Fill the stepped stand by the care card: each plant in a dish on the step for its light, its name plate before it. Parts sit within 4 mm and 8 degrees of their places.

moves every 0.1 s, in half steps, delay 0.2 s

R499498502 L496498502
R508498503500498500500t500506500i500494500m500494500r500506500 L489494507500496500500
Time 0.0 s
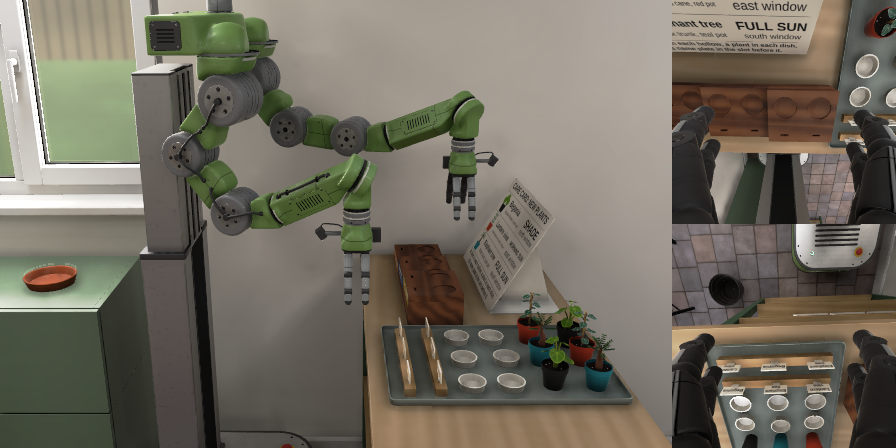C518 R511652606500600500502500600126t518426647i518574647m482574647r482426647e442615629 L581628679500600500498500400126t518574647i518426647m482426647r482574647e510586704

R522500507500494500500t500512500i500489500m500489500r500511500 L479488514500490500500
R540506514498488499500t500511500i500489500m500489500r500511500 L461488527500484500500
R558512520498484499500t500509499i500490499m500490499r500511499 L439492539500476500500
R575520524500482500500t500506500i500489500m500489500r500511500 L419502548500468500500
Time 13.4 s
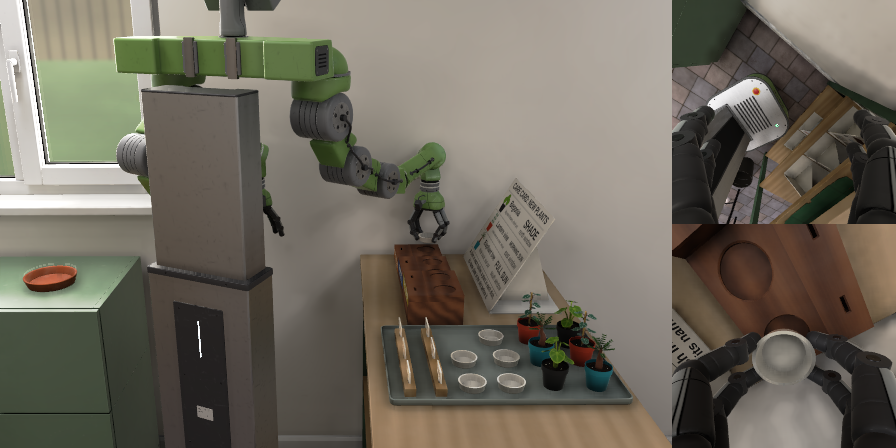C518 R572677763500600500414500551041t519472646i518528646m482528646r482472646e528615700 L440669743500600500581500558126t518574647i518426647m482426647r482574647e397625681

R488524493i502483496m502483496r502517496
R492528494i502483496m502483496r502517496
R497522498i502483496m502483496r502517496
R498518499i502483495m502483495r502517495
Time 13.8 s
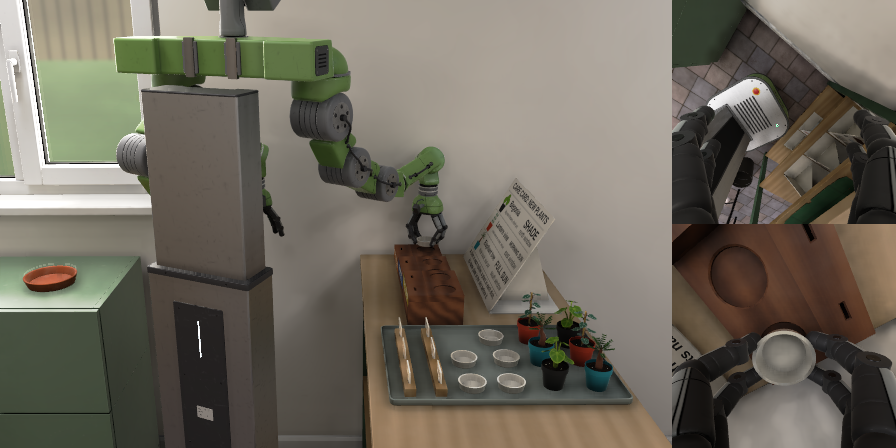C518 R571682762499600500414499552041t518472646i518528646m482528646r482472646e527617698 L440669743500600500581500558126t518574647i518426647m482426647r482574647e397625681

R498510499i502483495m502483495r502517495
Ri502483495m502483495r502517495
Ri502483496m502483496r502516496
Ri502483496m502483496r502517496
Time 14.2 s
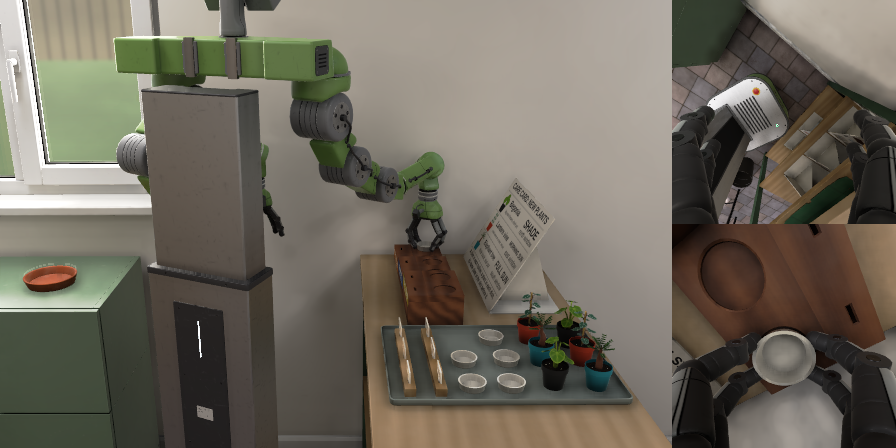C518 R571684762500600500414500552041t518472646i518528646m482528646r482472646e527617698 L440669743500600500581500558126t518574647i518426647m482426647r482574647e397625681

Ri502483496m502483496r502517496
Ri502483495m502483495r502517495
R498500499t499509498i502486497m502486497r502513497
R498502499t500503499i501495499m501495499r501505499
Rt500499500i500501500m500501500r500499500
Rt500499500r500499500
Rt500499500i500502500m500502500r500499500
Rt500498500i500502500m500502500r500498500
Rt500495500i500506500m500506500r500494500
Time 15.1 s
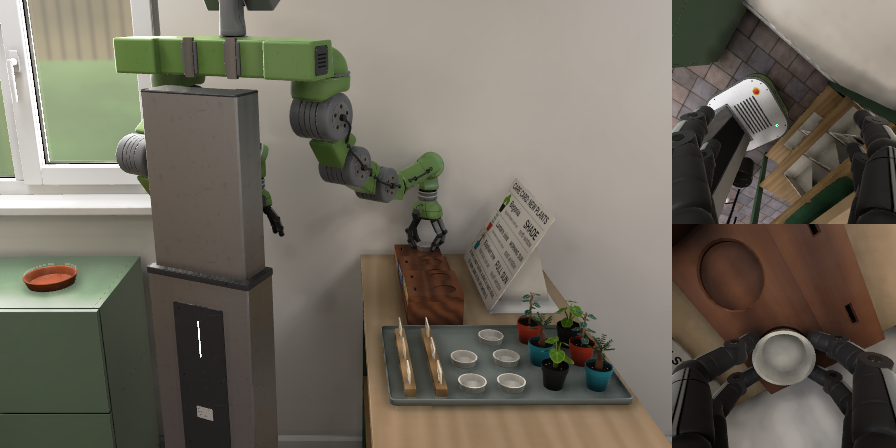C518 R571684762500600500414499552045t519469646i518530646m482530646r482470646e527617699 L440669743500600500581500558126t518574647i518426647m482426647r482574647e397625681

R498488496t500491500i500510500m500510500r500489500
R498470493i500510500m500511500r500488500
R499454479t500496500i500505500m500505500r500494500
R501448457501502498500i500501500m500501500r500499500
R504450427501504498500t500501500i500499500m500498500r500502500
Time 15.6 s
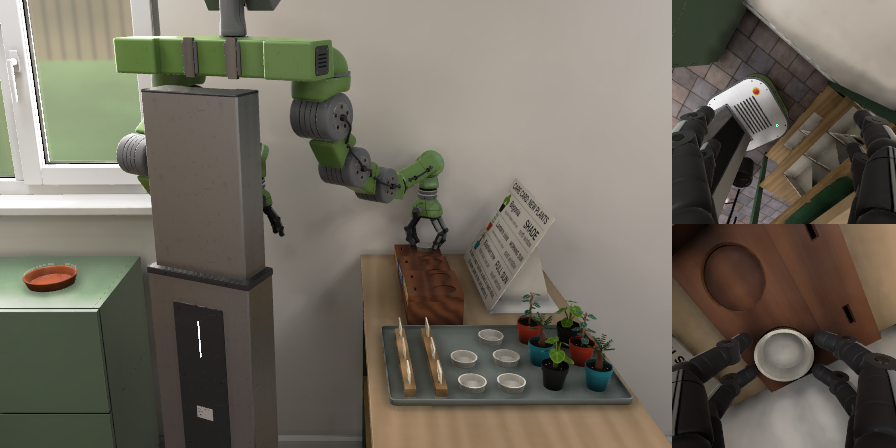C518 R571681762500600500414499552062t519461646i518539646m482540647r482460646e526618697 L441669743500600500581500558126t518574647i518426647m482426647r482574647e397625681

R506452405500506500500
R507460391499506502500
R508466387497506500500
R509474385497506500500
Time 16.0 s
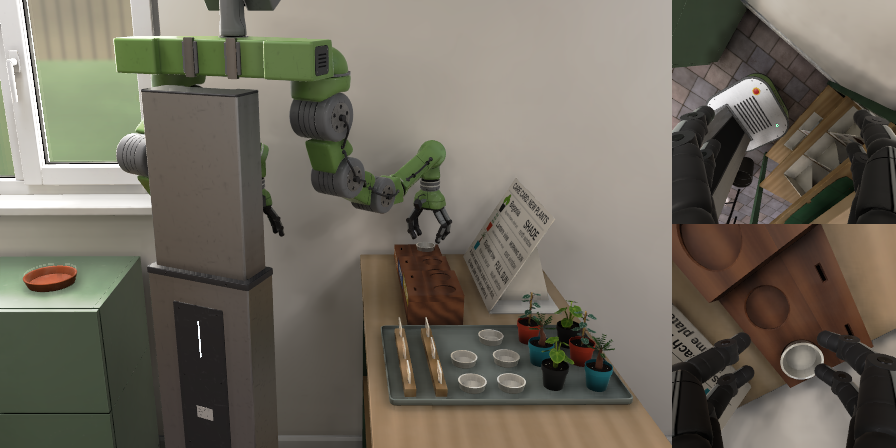C518 R571672749501600502416500554062t519461646i518539646m482539647r482461646e524623688 L440669743500600500581500558126t518574647i518426647m482426647r482574647e397625681

R508478384497506500500
R506484383497506500500
R507488381497506500500
R507492381496508502500
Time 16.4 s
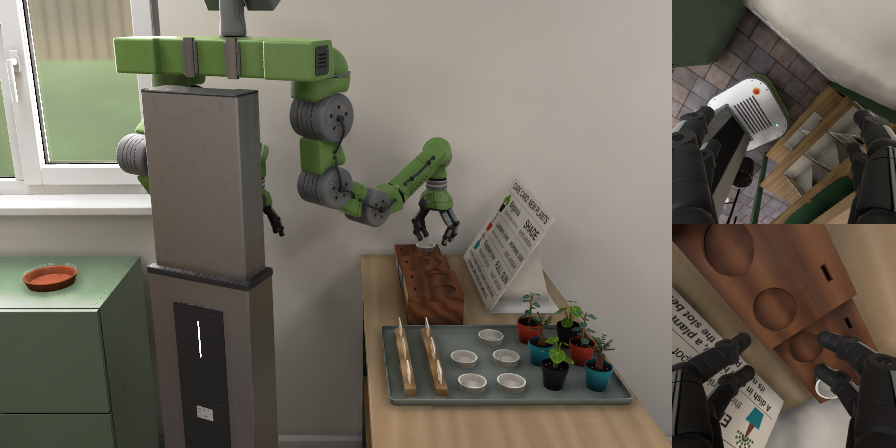C518 R573666726501600502418500557062t519462646i518539646m482539647r482461646e519626673 L440669743500600500581500558126t518574647i518426647m482426647r482574647e397625681

R506496380496508502500
R506500380497506500500
R506502380497506500500
R506502380497506500500
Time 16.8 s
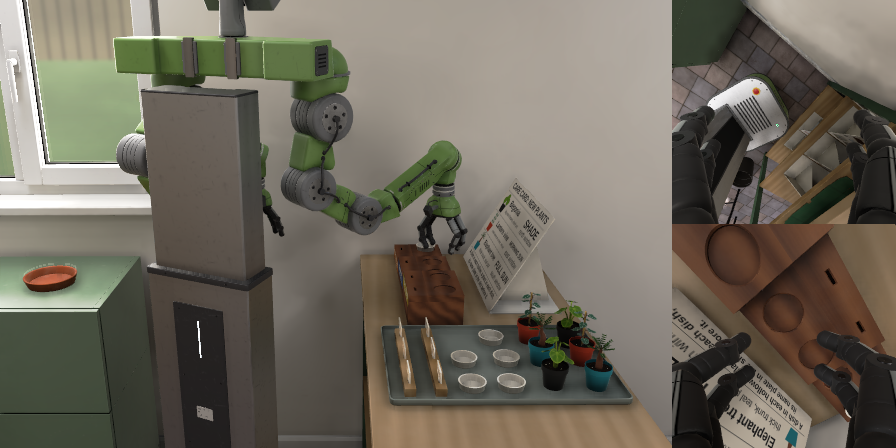C518 R574664698501600502421500562062t519462646i518539646m482539647r482461646e511627658 L440669743500600500581500558126t518574647i518426647m482426647r482574647e397625682

R504504378497508500500
R503508380497508500500
R503512380497506500500
R502514382497506500500
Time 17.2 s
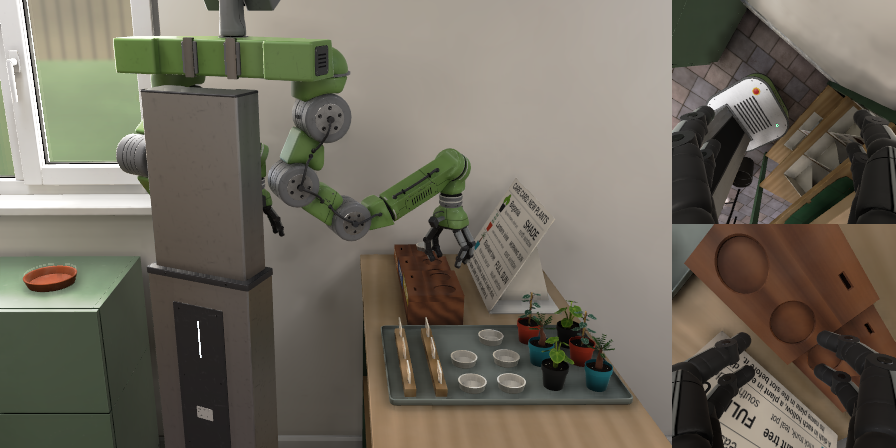C518 R575665674501600502424500565062t519462646i518539646m482539647r482461646e505627651 L440669743500600500581500558126t518574647i518426647m482426647r482574647e397625682

R500514380497508500500
R500516380497508500500
R500518380497508500500
R497522381497506500500
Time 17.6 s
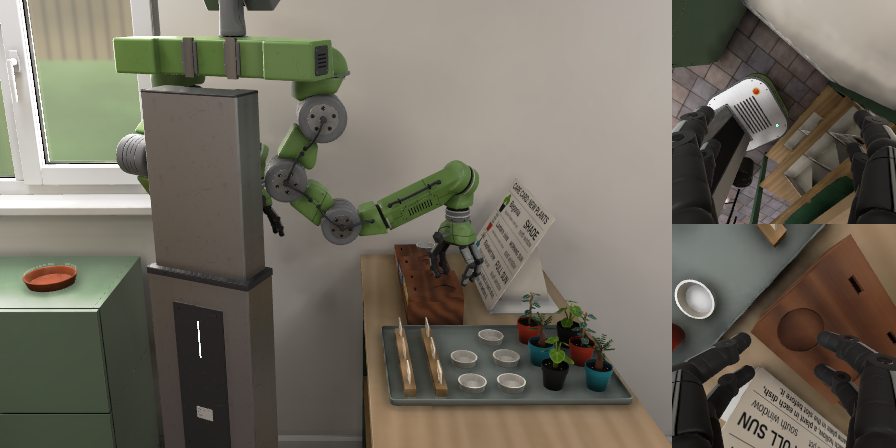C518 R575667653501600502427499569062t519462646i518539646m482539647r482461646e502628648 L440669743500600500581500558126t518574647i518426647m482426647r482574647e397625682

R496524382496508499500
R495526384496508499500
R495526384497508500500
R493528393497506500500
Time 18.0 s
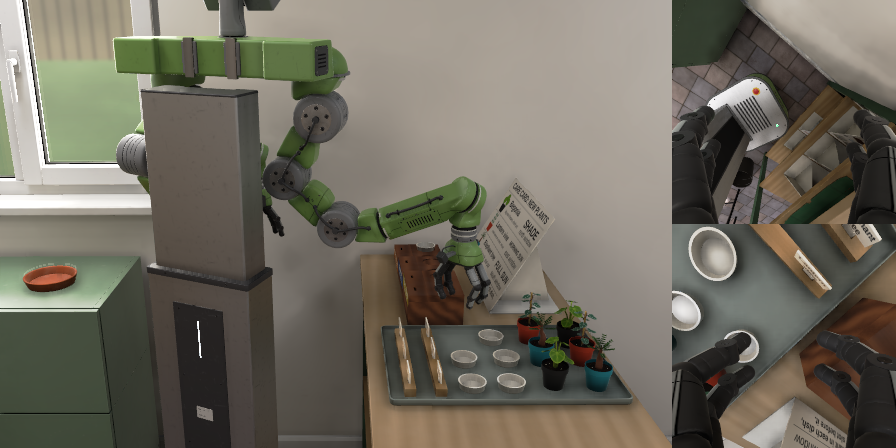C518 R575671629500600501431499572062t519462646i518539646m482539647r482461646e502629645 L440669742500600500581500558126t518574647i518426647m482426647r482574647e397625682

R493526405498506499500
R492524423498506499500
R493520441
R494516462497502500500
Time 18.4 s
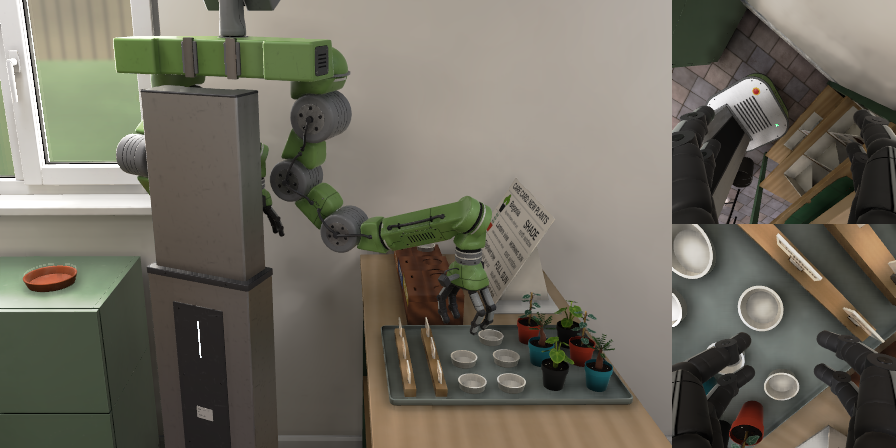C518 R574678606501600501435499576062t519462646i518539646m482539647r482461646e507630639 L440669742500600500581500558126t518574647i518426647m482426647r482574647e397625682

R496510476497502500500
R497506490
hold
hold
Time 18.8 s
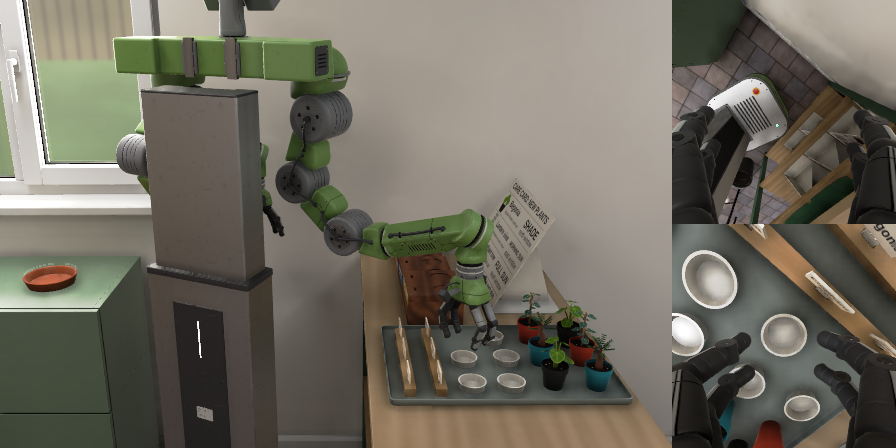C518 R573681599500600501436500577062t519462646i518539646m482539647r482461646e508631637 L440669742500600500581500558126t518574647i518426647m482426647r482574647e397625682

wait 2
R498498499
R497506500
R496522502
R496538502
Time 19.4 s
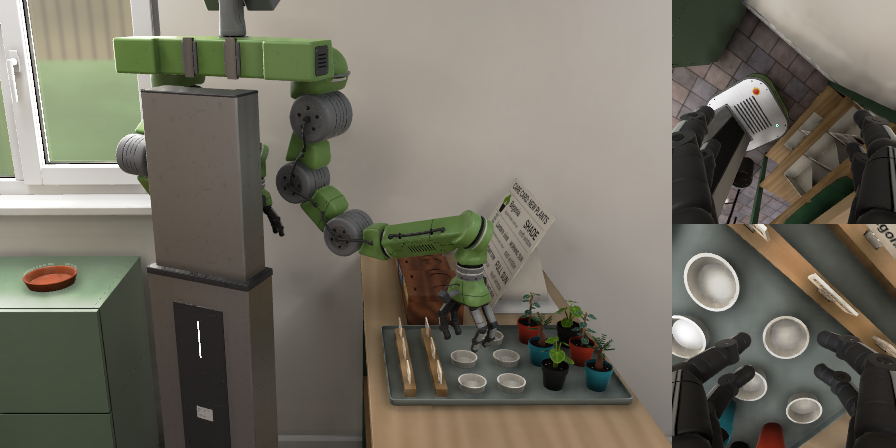C518 R573681598500600500436500577062t519462646i518539646m482539647r482461646e508631637 L440669742500600500581500558126t518574647i518426647m482426647r482574647e397625682

R497546500500500500500
R497544500
R497530500
R497516500
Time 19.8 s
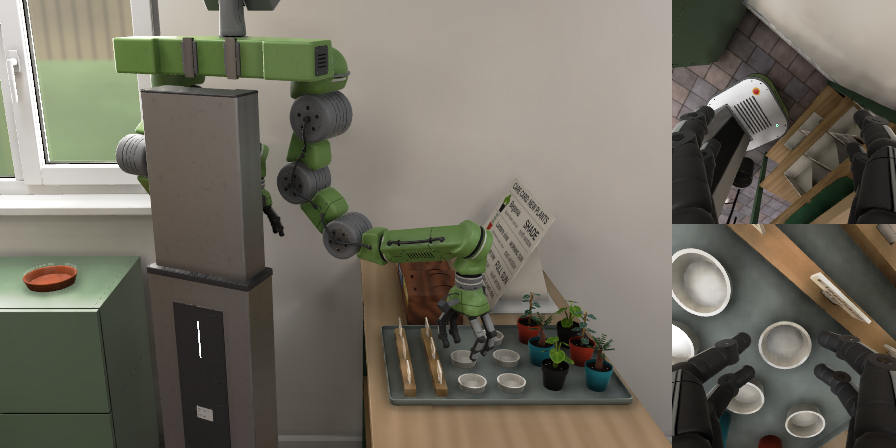C518 R572688598500600500436500577062t519462646i518539646m482539647r482461646e507633638 L440669742500600500581500558126t518574647i518426647m482426647r482574647e397625682

hold
hold
hold
hold
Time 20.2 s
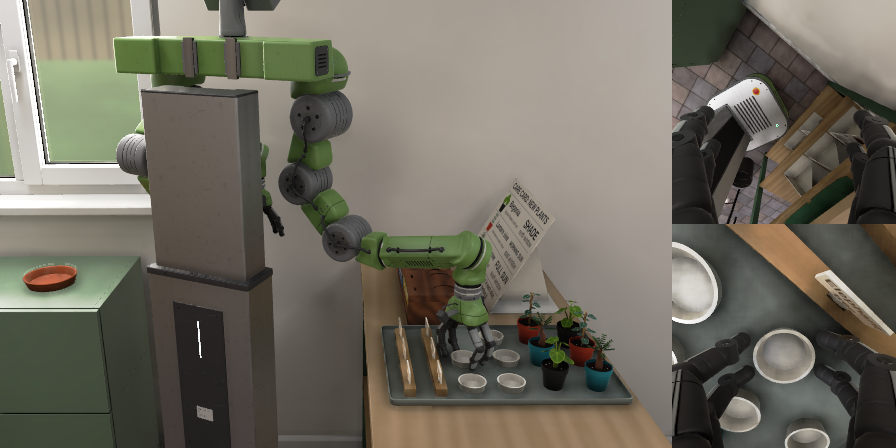C518 R572693598500600500436500577062t519462646i518539646m482539647r482461646e506635638 L440669742500600500581500558126t518574647i518426647m482426647r482574647e397625682

Re503480500
Re503480500
Re503484500
Rt500505500i500495500m500495500r500505500
R499502502t500510500i500489500m500489500r500511500
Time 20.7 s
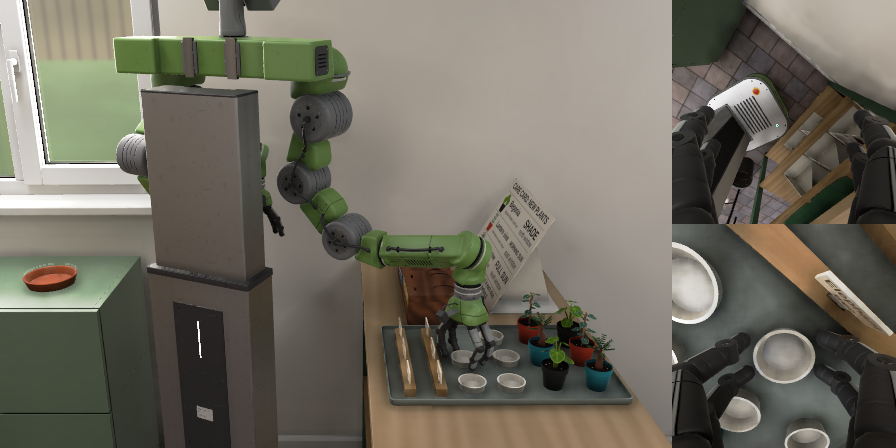C518 R572693598500600500436500577062t519462646i518539646m482539647r482461646e506634638 L440669742500600500581500558126t518574647i518426647m482426647r482574647e397625682

Rt500512500i500488500m500488500r500512500
Rt500512500i500488500m500488500r500512500
Rt500502500i500495500m500499500r500504500
Rt500503498i500493498m500493498r500506498
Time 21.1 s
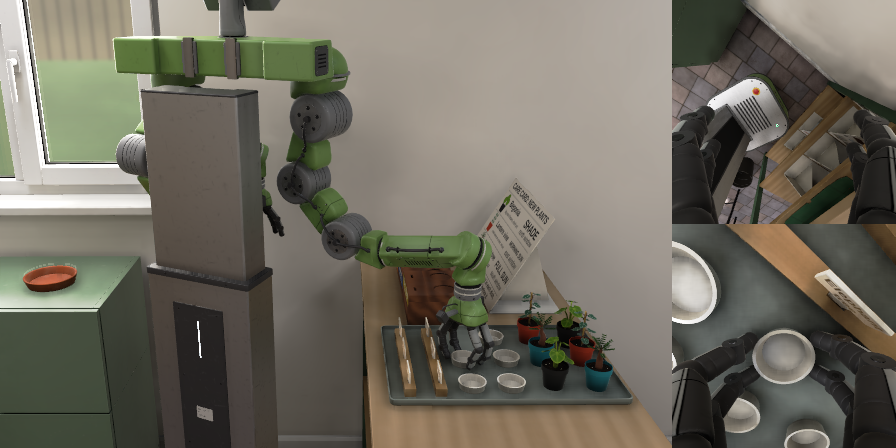C518 R572693599500600500436500577044t519471647i518531647m482530647r482470647e506634638 L440669742500600500581500558126t518574647i518426647m482426647r482574647e397625682

R497494500t500508497i500487496m500486496r500512496
R497480500t500512497i500483495m500481495r500517495
R501464508m500483495
R503452525500496500500r500516496
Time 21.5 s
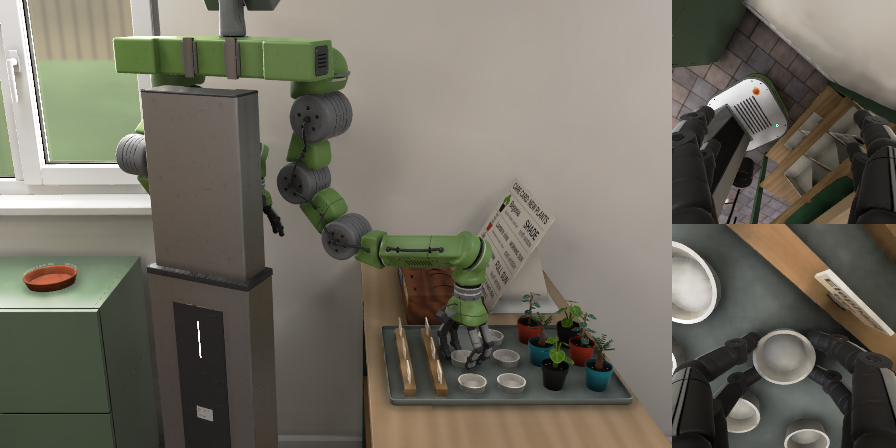C518 R572692599500600500436500577042t519471646i518529646m482529646r482471646e506633638 L440669742500600500581500558126t518574647i518426647m482426647r482574647e397625682

R506444548500492500500
R507442572500490500500
R509444589500488500500t499511497
R509448599500486500500
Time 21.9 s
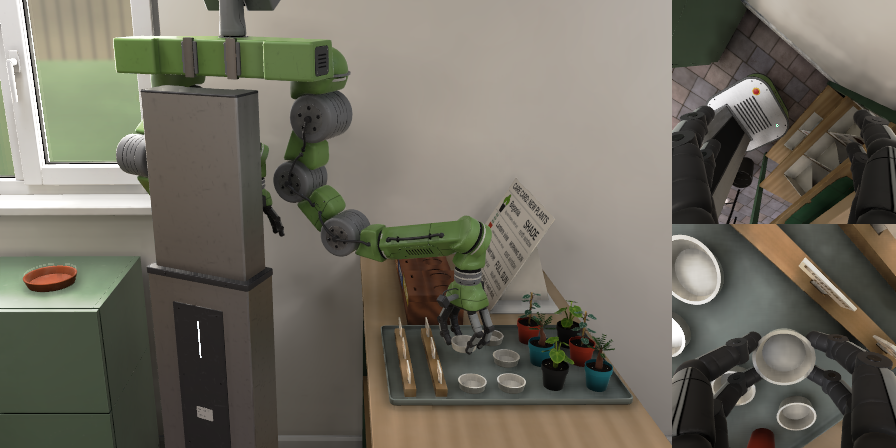C518 R573682605500600500434500575041t519472646i518529646m482528646r482472646e505631641 L440669742500600500581500558126t518574647i518426647m482426647r482574647e397625682

R508454603502486501500
R506462606503486500500
R504468608503486500500
R500474610502486501500
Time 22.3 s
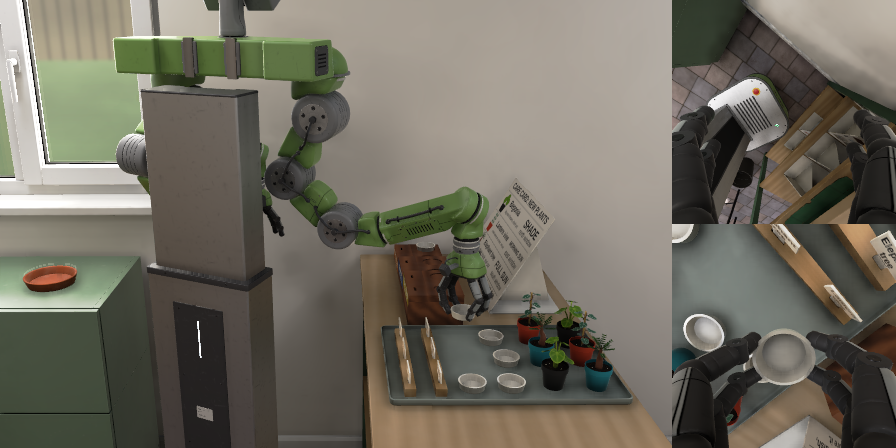C518 R575672626501600499427501568041t519472646i518529646m482528646r482472646e502628645 L440669743500600500581500558126t518574647i518426647m482426647r482574647e397625682

R500478610502486501500
R499486611503486500500
R498490613503486500500
R495496613503486500500
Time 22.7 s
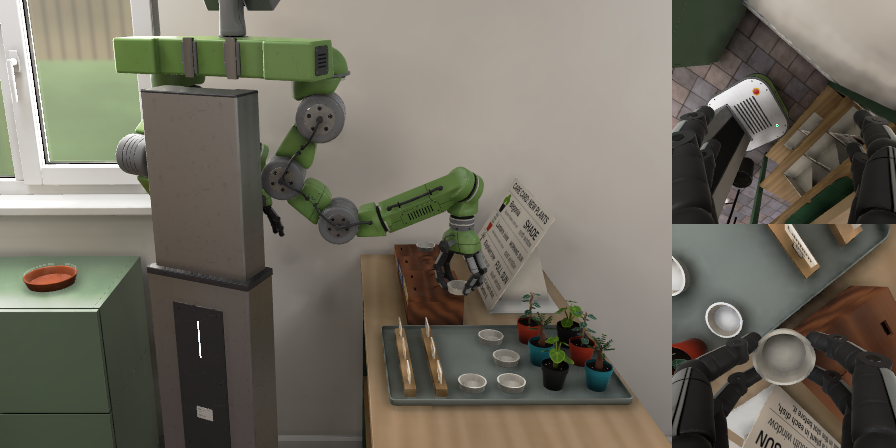C518 R576667645501600499421501562041t519472646i518529646m482528646r482472646e502626647 L440669742500600500581500558126t518574647i518426647m482426647r482574647e397625682

R495500613502486501500
R492502613502484501500
R492504613503484500500
R491508612503484500500
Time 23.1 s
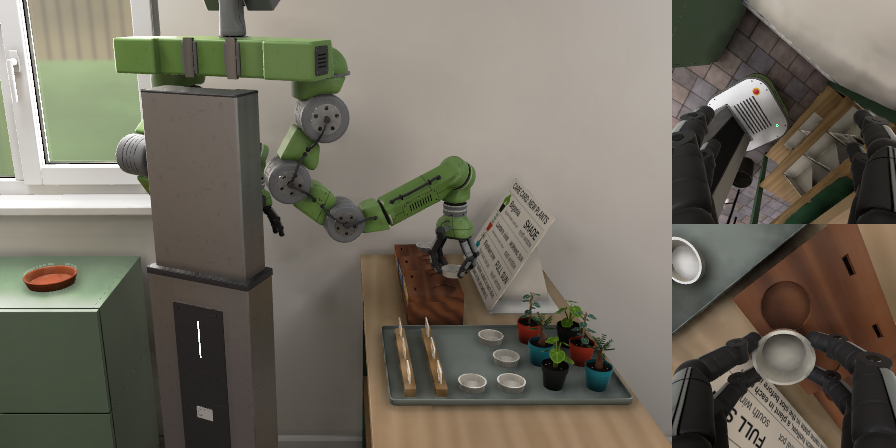C518 R575667669501600499416501553041t519472646i518529646m482528646r482472646e504627650 L440669743500600500581500558126t518574647i518426647m482426647r482574647e397625682

R491510612503484500500
R491510612503484500500
R492512611503484500500
R492514611503484500500
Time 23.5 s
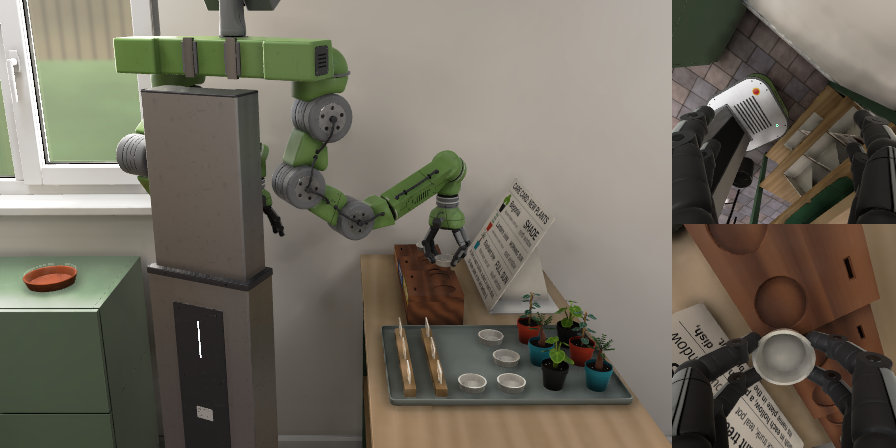C518 R574668695500600500409501542041t519472646i518529646m482528646r482472646e511628659 L440669743500600500581500558126t518574647i518426647m482426647r482574647e397625682

R491514612503484500500
R490516609501484498500
R490516604501484498500
R491514592503484500500
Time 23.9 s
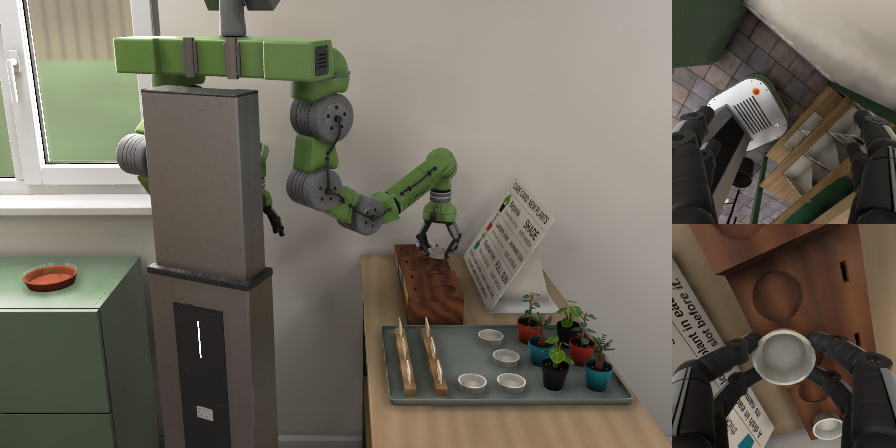C518 R573672718500600500405500532041t519472646i518529646m482528646r482472646e517628670 L441669743500600500581500558126t518574647i518426647m482426647r482574647e397625682

R492512578503486500500
R493512561503490500500
R497510543503494500500
R496508528503496500500
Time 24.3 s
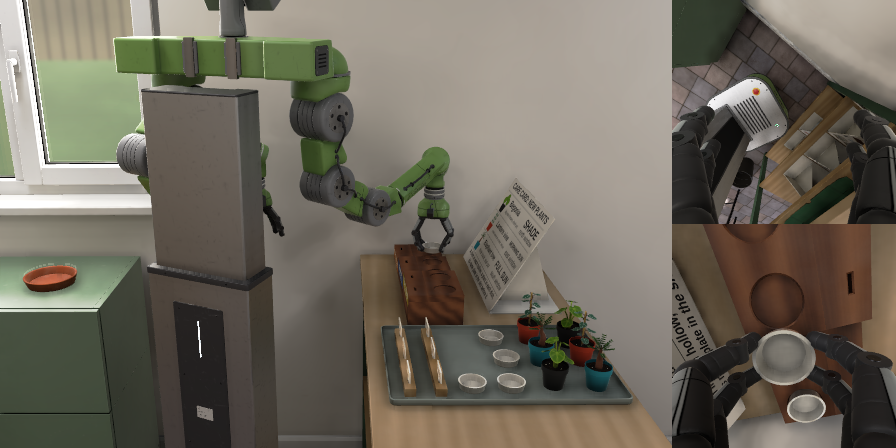C518 R571675734500600499403500522041t519472646i518529646m482528646r482472646e520626679 L441669743500600500581500558126t518574647i518426647m482426647r482574647e397625681

R499506514
R499502504501498498500
hold
hold
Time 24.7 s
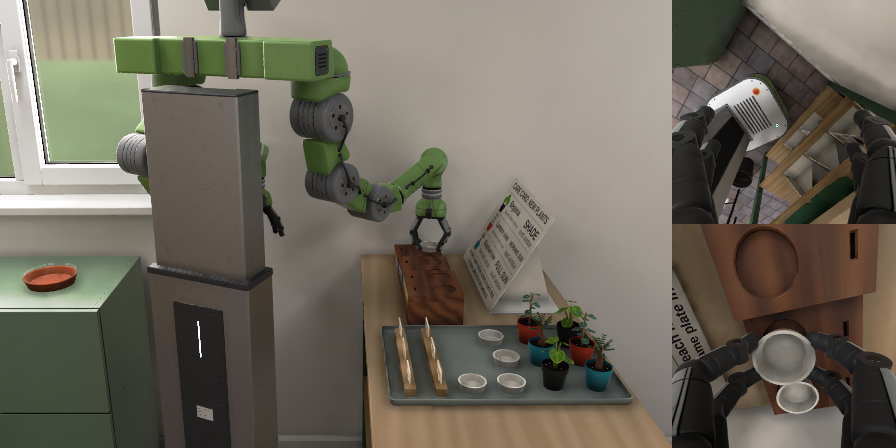C518 R571677741500600500402500519041t519472646i518529646m482528646r482472646e522625683 L440669743500600500581500558126t518574647i518426647m482426647r482574647e397625681

R497510498
R494524498
R494530498
R498526499
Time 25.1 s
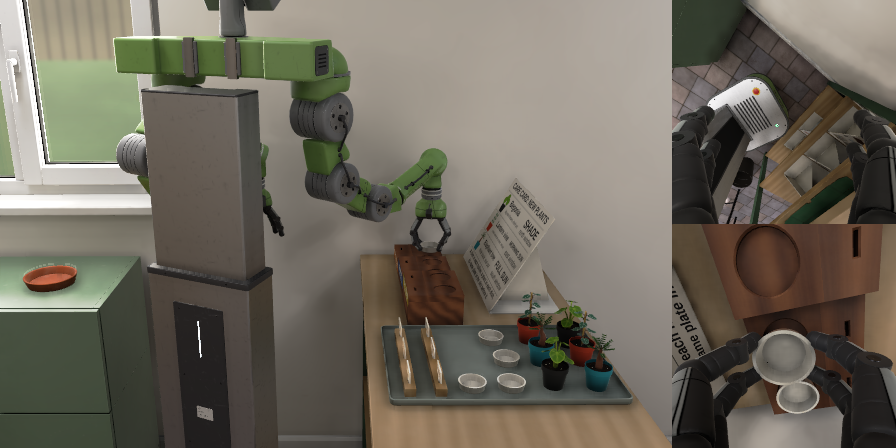C518 R571679741500600500402500519041t519472646i518529646m482528646r482472646e521626682 L440669743500600500581500558126t518574647i518426647m482426647r482574647e397625681

R498518499
R498512499
R498506499
hold
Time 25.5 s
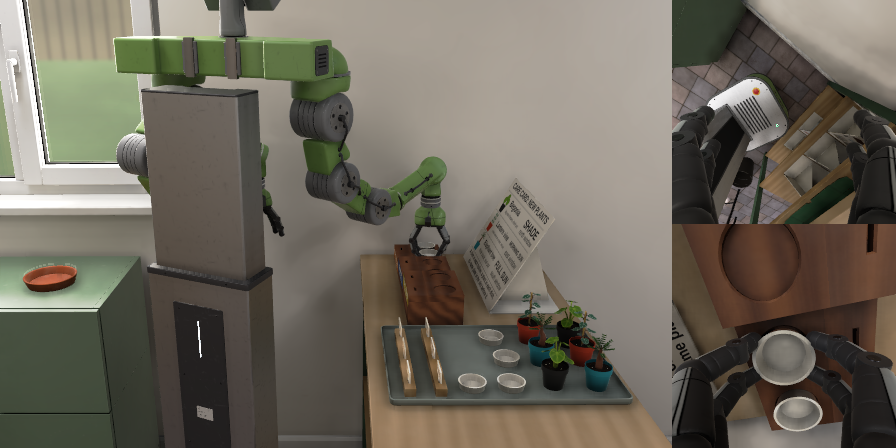C518 R570684741500600500402500519041t519472646i518529646m482528646r482472646e521628682 L440669743500600500581500558126t518574647i518426647m482426647r482574647e397625681

hold
Rt500506498i500492498m500492498r500508498
R498504499t500501500i500500501m500499500r500501500
Rt500499500i500501500m500501500r500499500
Rt500499500i500502500m500502500r500499500
R498504499499500502500t500498500i500503500m500502500r500498500
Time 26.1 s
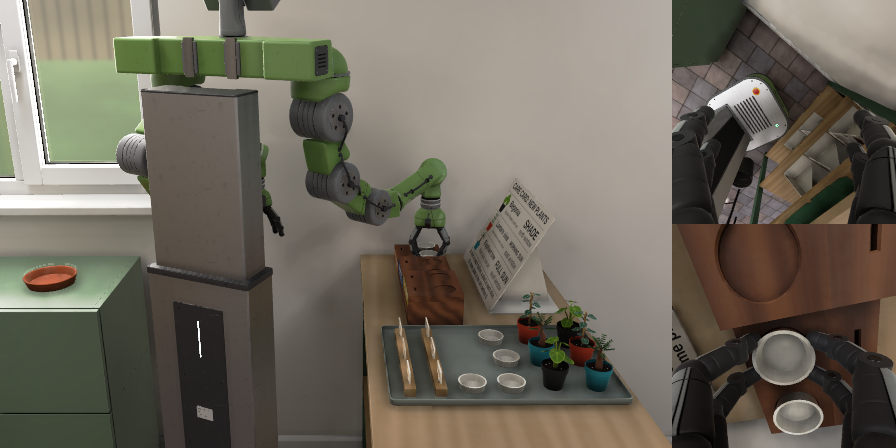C518 R570684741500600500402500519043t519470647i518529646m482529646r482470646e521628682 L440669743500600500581500558126t518574647i518426647m482426647r482574647e397625681

R498500499t500498500i500504500m500503500r500498500
R497488498500500500500t500491500i500510500m500510500r500491500
R498470496501502498500t499484499i500515500m500516500r500483500
R499452492503512500500t500487500i500512500m500513500r500486500
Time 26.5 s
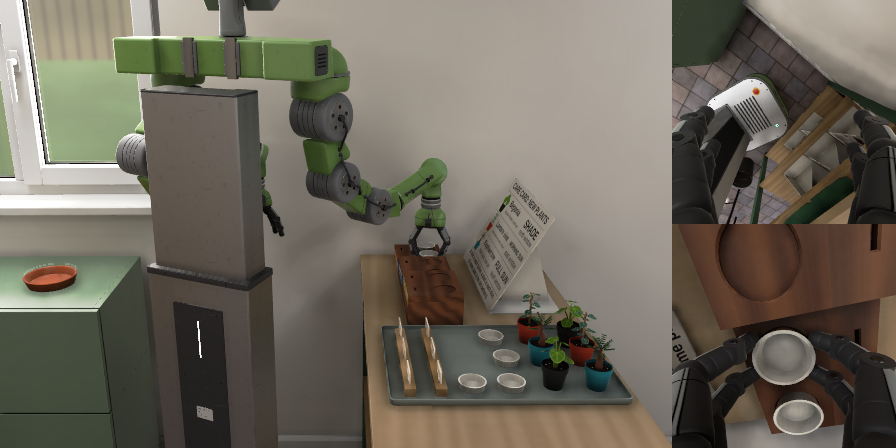C518 R570684741500600500402500519047t519469647i518532646m482531646r482469646e521627683 L440669743500600500581500558126t518574647i518426647m482426647r482574647e397625682

R501444483504522498500t500493500r500492500
R501442470506530499500i500502500r500498500
R502440458506536499500
R504444447506538499500
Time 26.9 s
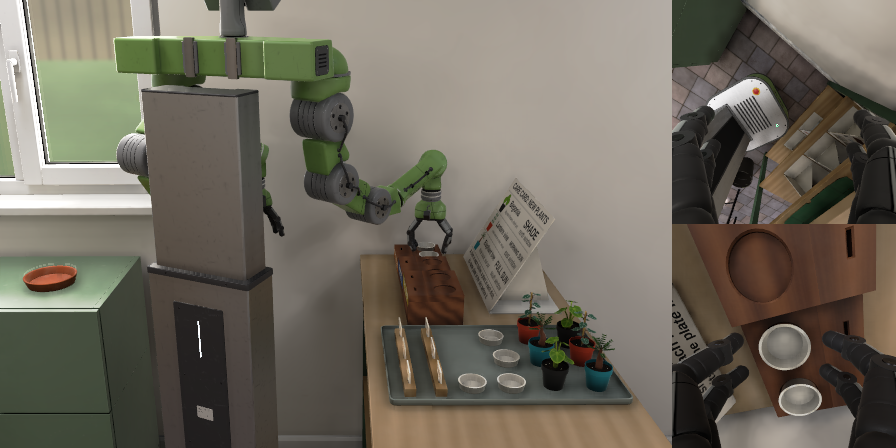C518 R570675739501600502404500529075t519454646i518545646m482545646r482454646e520627679 L440669743500600500581500558126t518574647i518426647m482426647r482574647e397625681

R503448438505538497500
R505454432505538497500
R506458428504538498500
R507464427504538498500e481490460 Le500502500
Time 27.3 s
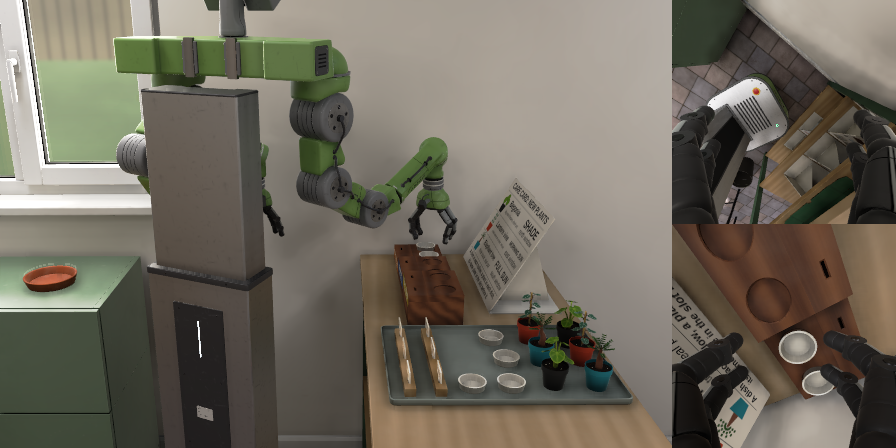C518 R571664728504600507415500553075t519454646i518545646m482545646r482454646e517627672 L440669743500600500581500558126t518574647i518426647m482426647r482574647e397625681

R509468423502538497500
R512474420502538494500
R516480418502538494500
R520484416504538495500
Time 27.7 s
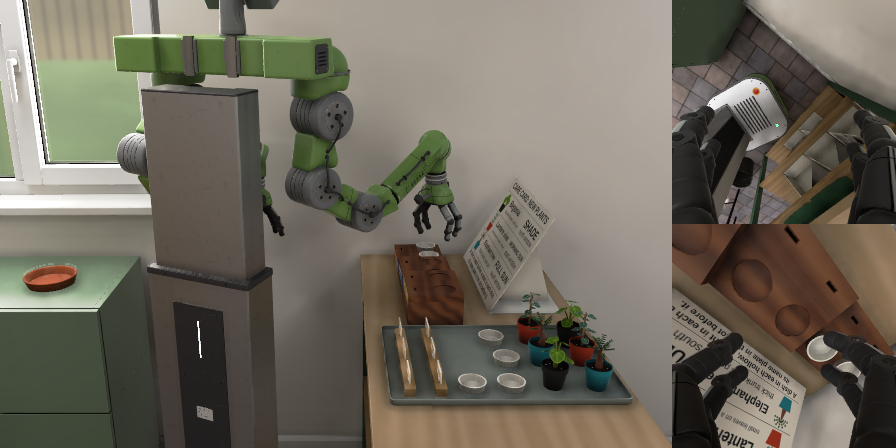C518 R573657715508599509430499572075t519454646i518545646m482545646r482454646e514626665 L440669743500600500581500558126t518574647i518426647m482426647r482574647e397625682

R523486416502538497500
R524492415501538496500
R527494414501540493500
R530498414501538493500
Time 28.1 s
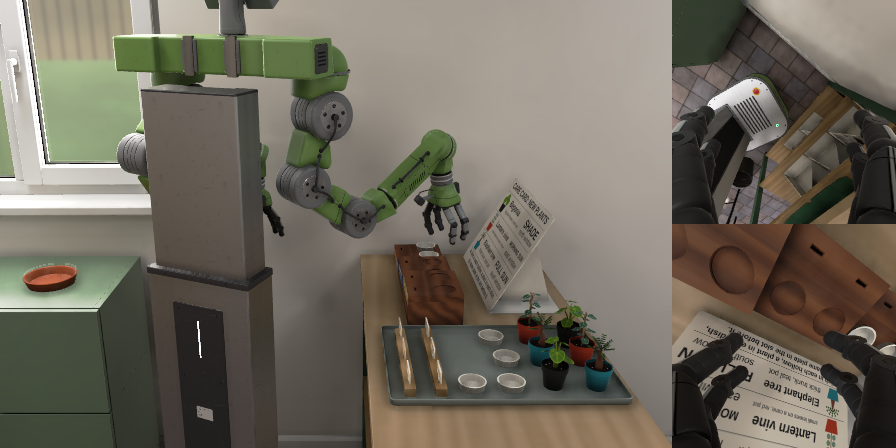C518 R578653696515599509455499589075t519454646i518545646m482545646r482454646e509628657 L440669743500600500581500558126t518574647i518426647m482426647r482574647e397625682

R532500414501538493500
R535502413501538493500
R535504413499538494500
R536508412498538493500
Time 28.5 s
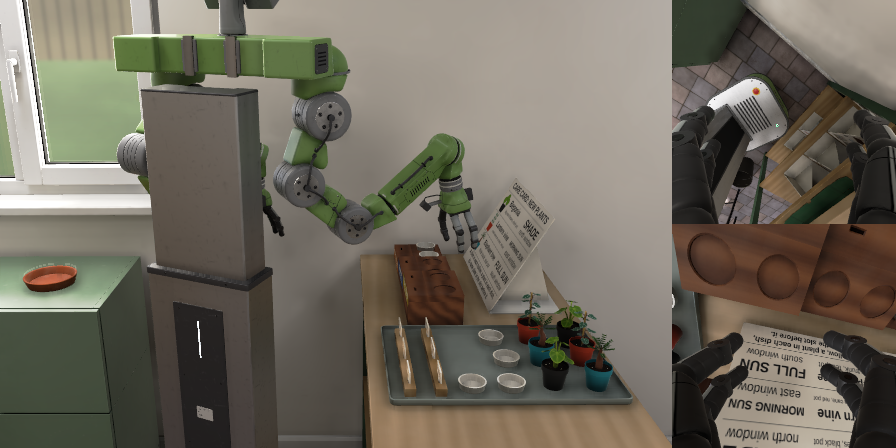C518 R584653678521598505481499598075t519454646i518545646m482545646r482454646e508631653 L440669743500600500581500558126t518574647i518426647m482426647r482574647e397625682

R538510413498538493500
R541512413498538493500
R542512411498538493500
R544514412496538492500
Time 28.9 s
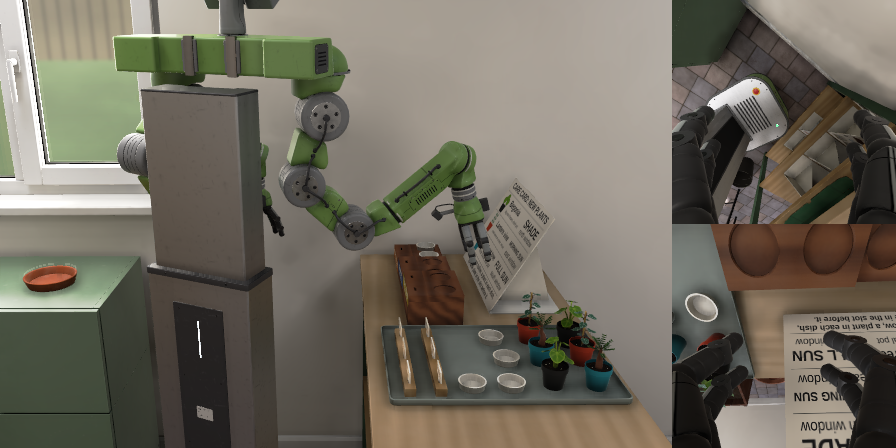C518 R592655660526597498508500600075t519454646i518545646m482545646r482454646e511633650 L440669743500600500581500558126t518574647i518426647m482426647r482574647e397625682

R544514412496536492500
R541514423496532492500
R536514432498528493500
R529514444498524496500
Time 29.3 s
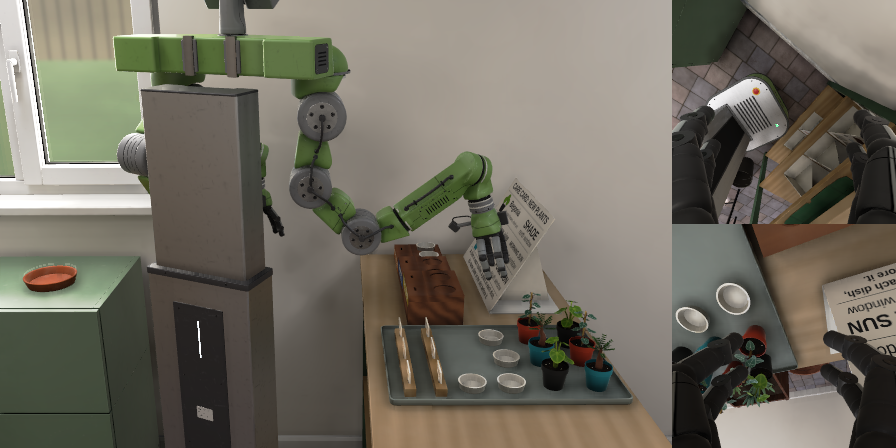C518 R600658644528596491531500595075t519454646i518545646m482545646r482454646e515634648 L441669743500600500581500558126t518574647i518426647m482426647r482574647e397625682

R522512456498520496500
R514510473497512498500
R507506485497506498500
R501502493498504499500
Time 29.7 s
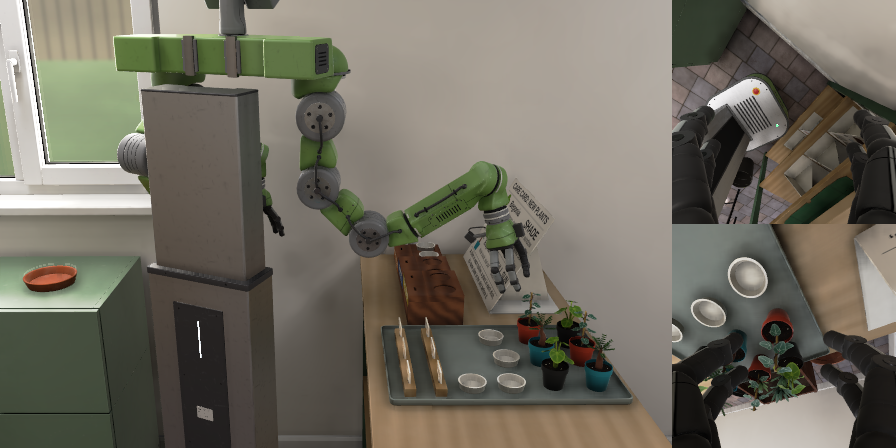C518 R608661631529594484549500587075t519454646i518545646m482545646r482454646e520635645 L441669742500600500581500558126t518574647i518426647m482426647r482574647e397625682

hold
hold
hold
hold
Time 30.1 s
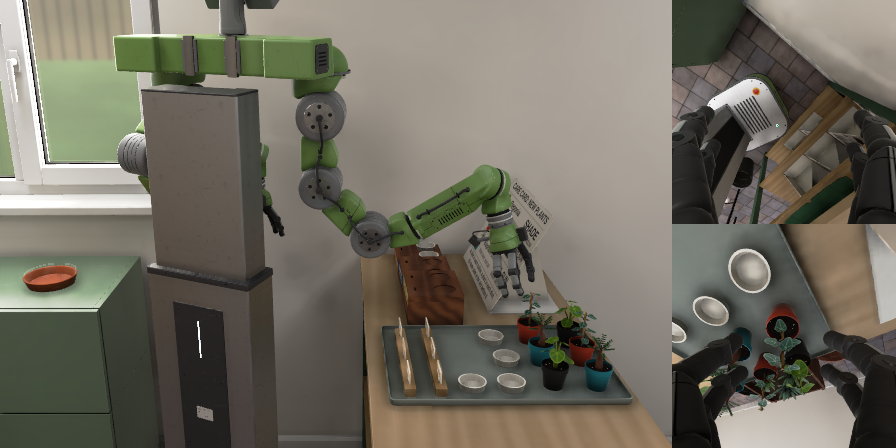C518 R608662629529594483551500586075t519454646i518545646m482545646r482454646e521635645 L441669743500600500581500558126t518574647i518426647m482426647r482574647e397625682

hold
R497498500
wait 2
R501512498
R505530494501500498500
R511550489
R516560487500500497500
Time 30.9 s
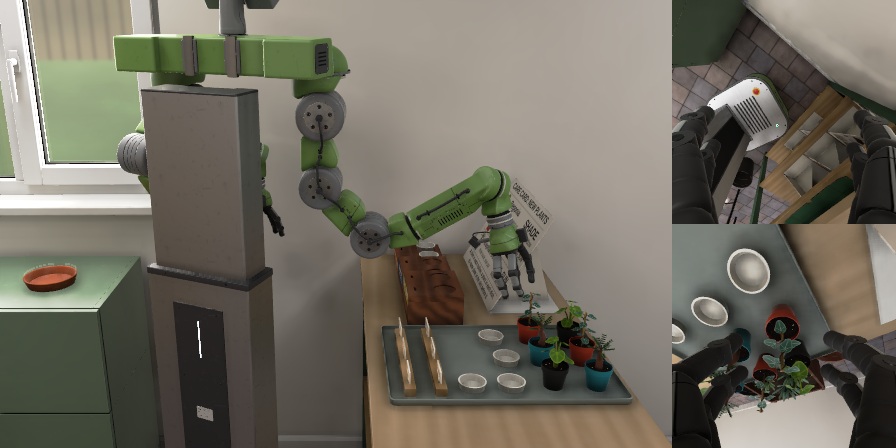C518 R609665629529594483551500586075t519454646i518545646m482545646r482454646e520636645 L441669743500600500581500558126t518574647i518426647m482426647r482574647e397625682

R518568486
R518566486
R514558488
R512544491
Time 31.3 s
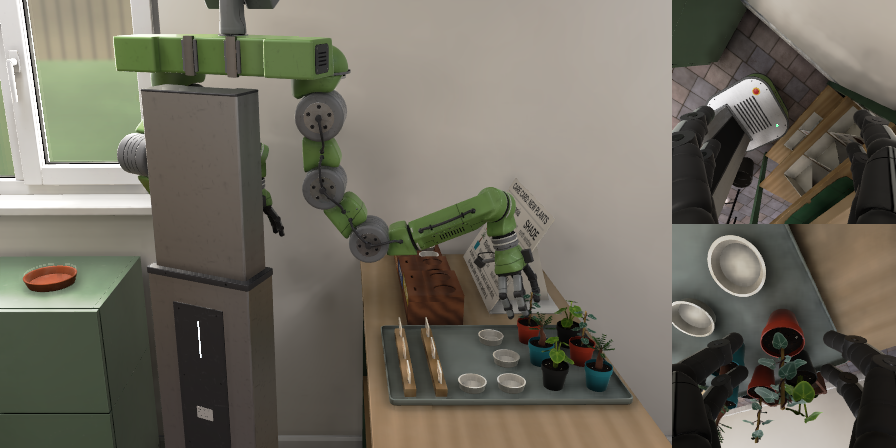C518 R612677627529594483551500586075t519454646i518545646m482545646r482454646e520638644 L441669742500600500581500558126t518574647i518426647m482426647r482574647e397625682

R508528493
R504516495
R500506497
hold
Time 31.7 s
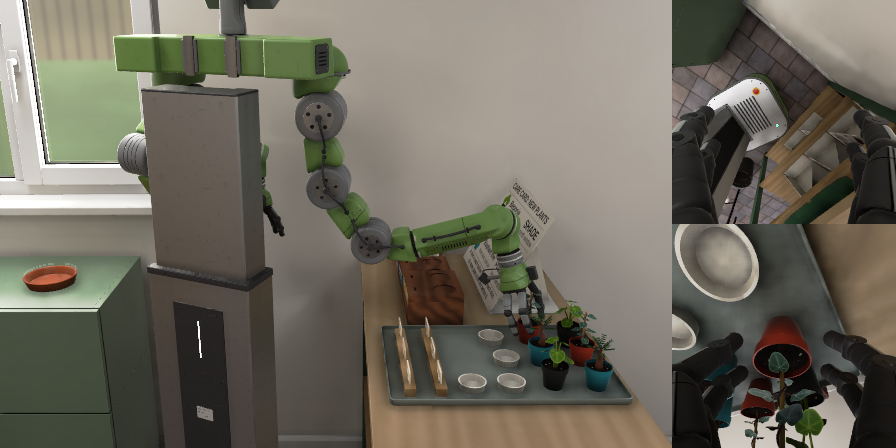C518 R615685625530594483551500586075t519454646i518545646m482545646r482454646e521639644 L441669742500600500581500558126t518574647i518426647m482426647r482574647e397625682

R497498500
hold
Rt500503500i500497500m500496500r500503500
Rt500509500i500491500m500491500r500509500
R497500500t500512500i500487500m500487500r500512500
Rt500512500i500488500m500488500r500512500
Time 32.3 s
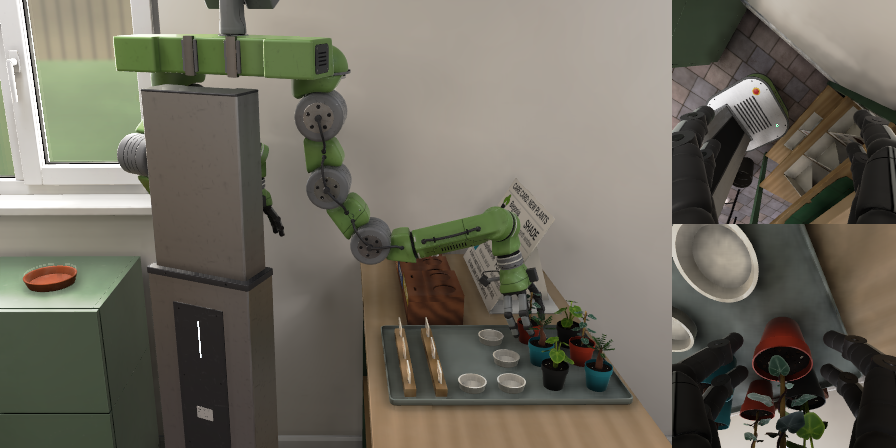C518 R615686625530594483551500586073t519456646i518544646m482544646r482455646e521639644 L441669742500600500581500558126t518574647i518426647m482426647r482574647e397625682

Rt500512500i500488500m500488500r500512500
R498498499t500512500i500488500m500489500r500512500
Rt500512500i500489500m500489500r500512500
Rt500501500i500499500m500499500r500501500
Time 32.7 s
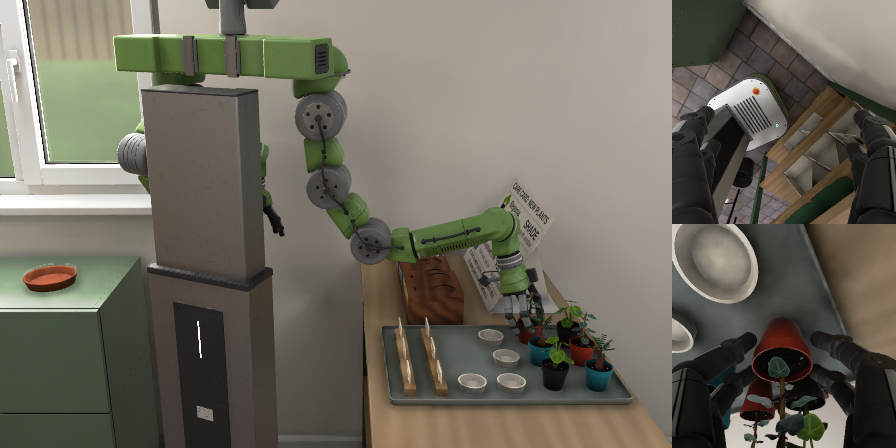C518 R615686625530594483551500586047t519469647i518531646m482531646r482468646e521639644 L441669742500600500581500558126t518574647i518426647m482426647r482574647e397625682

R497496500t500504498i500494498m500493498r500506498
R497484500t500508497i500486496m500486496r500513496
R496468502500498500500t500512496i500483495m500482495r500517495
R491452511500492500500
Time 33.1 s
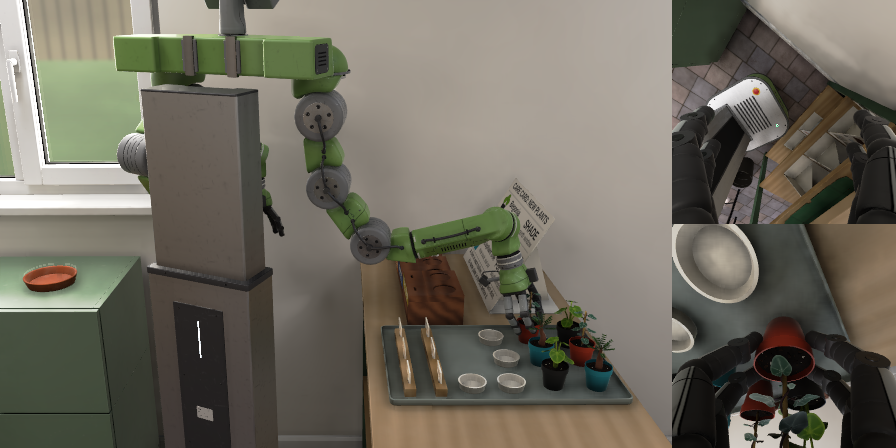C518 R615686625530594483551500586038t519473647i518527647m482528647r482472647e521639644 L441669742500600500581500558126t518574647i518426647m482426647r482574647e397625682

R480440525498486499500
R467436548500480497500
R455440567501474498500
R448450582500472500500
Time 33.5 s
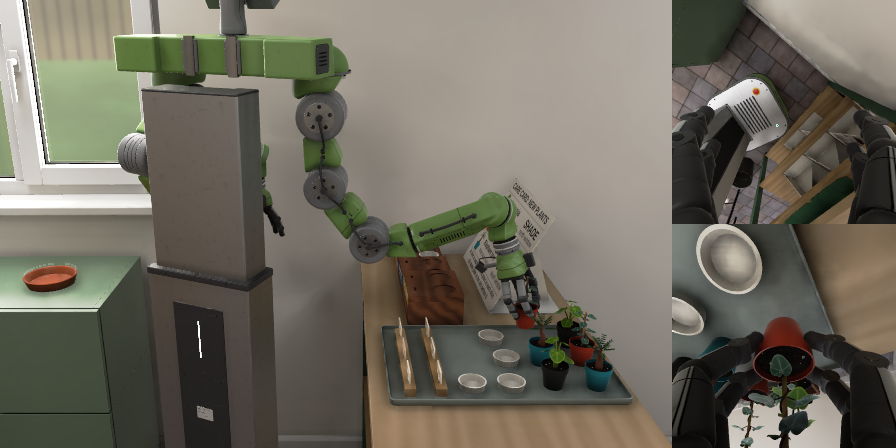C518 R612674630532593485543500590036t519474646i518526646m482527646r482473646e518638645 L441669742500600500581500558126t518574647i518426647m482426647r482574647e397625682

R447458590500472500500
R447466596502474501500
R448472599502474501500
R450478603500472503500
